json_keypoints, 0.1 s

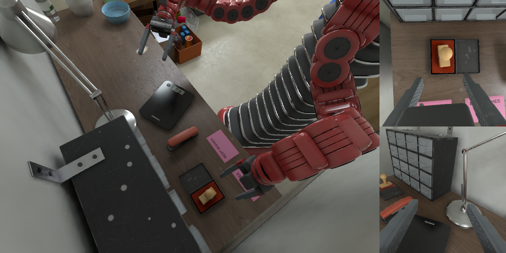R 660 79 229, 30 91 -28, 95 -31 -1, 80. L 416 531 155, 31 9 -95, 55 -83 11, 64. Camera 562 605 706, -5 -44 -90, -100 3 4
{"right": {"points": [624.7, -30.4, 262.2, 613.0, 94.8, 229.1, 707.9, 63.5, 228.4]}, "left": {"points": [378.2, 521.2, 268.3, 438.6, 496.5, 159.1, 392.4, 566.4, 150.2]}}

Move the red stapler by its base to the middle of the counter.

{"right": {"points": [624.8, -30.0, 235.8, 613.2, 95.2, 202.7, 708.2, 63.9, 202.2]}, "left": {"points": [378.5, 521.5, 268.8, 438.6, 496.6, 159.5, 392.5, 566.6, 150.8]}}
